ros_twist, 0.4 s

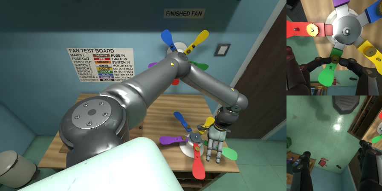R 522 -271 453, 0 0 -100, 0 100 0, 126, tips 0 -75 145, 23 74 147, 0 74 147, -23 74 147. L 568 215 120, -3 -5 -100, 67 74 -6, 17, tips 0 20 129, 23 -103 129, 0 -14 129, -23 -101 131. Base. Head 64 42. Camera 94 75 785, 32 66 -67, 90 -44 0

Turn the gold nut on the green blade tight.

right_twist: {linear: {x: 0.000, y: 0.000, z: 0.000}, angular: {x: 0.00, y: 0.00, z: 0.00}}
right_gripper: {position: 0.126}
right_thumb: {thumb_x: 0.000, thumb_y: 0.000, thumb_z: 0.000}
right_index: {index_x: 0.000, index_y: 0.000, index_z: 0.000}
right_middle: {middle_x: 0.000, middle_y: 0.000, middle_z: 0.000}
right_ring: {ring_x: 0.000, ring_y: 0.000, ring_z: 0.000}
left_twist: {linear: {x: -0.002, y: 0.005, z: 0.000}, angular: {x: 0.04, y: 0.01, z: -2.13}}
left_gripper: {position: 0.002}
left_thumb: {thumb_x: 0.000, thumb_y: 0.000, thumb_z: 0.000}
left_index: {index_x: 0.000, index_y: 0.000, index_z: 0.000}
left_middle: {middle_x: 0.000, middle_y: 0.000, middle_z: 0.000}
left_ring: {ring_x: 0.000, ring_y: 0.000, ring_z: 0.000}
cmd_vel: {linear: {x: 0.000, y: 0.000}, angular: {z: 0.000}}
head: {pan: 0.00, tilt: 0.00}
